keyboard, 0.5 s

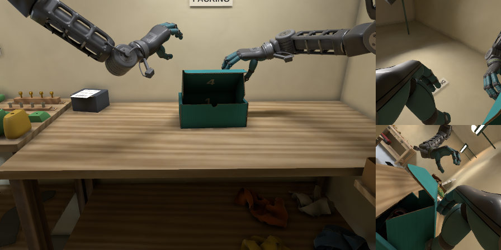R 174 226 1054, -49 86 14, -87 -46 -17, 63, tips 15 7 125, 21 85 125, 4 86 125, -13 86 121. L -46 106 973, 44 35 83, -43 89 -15, 55, tips 15 -12 124, 20 -81 126, 4 -82 126, -12 -83 122. Base. Camera 397, 0 37 93, 100 0 0

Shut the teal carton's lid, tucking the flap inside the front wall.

R> x1 L> d65 w15 k29 q18 l4
